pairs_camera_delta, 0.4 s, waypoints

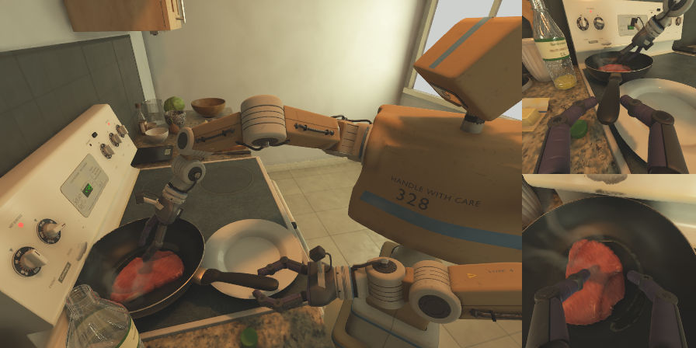R -300 193 658, -48 88 2, -51 -29 81, 55, tips 0 -36 146, 0 36 147. L 2 225 525, -95 13 28, 18 -50 85, 33, tips 0 25 146, 0 -25 147. Camera 552, -1 -86 -51

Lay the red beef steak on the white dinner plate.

R: position x=-4 y=+20 z=+7 grip=+1 thumb thumb_x=+0 thumb_y=+0 thumb_z=+0 index index_x=+0 index_y=+0 index_z=+0 | L: position x=+0 y=+0 z=+0 grip=-23 thumb thumb_x=+0 thumb_y=-16 thumb_z=-6 index index_x=+0 index_y=+22 index_z=-8
